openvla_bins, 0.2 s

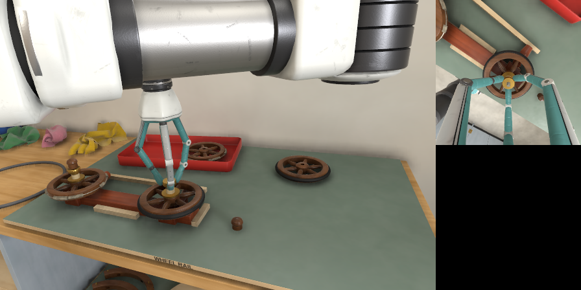R -106 79 642, 5 92 38, 97 5 -24, 24, tips 0 -18 199, 17 9 199, -16 9 199. Base. Camera 415, -6 -92 -38

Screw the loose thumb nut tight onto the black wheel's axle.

128 128 128 132 209 161 14 128 131 127 125 127 126 130 126 127 128 128 128
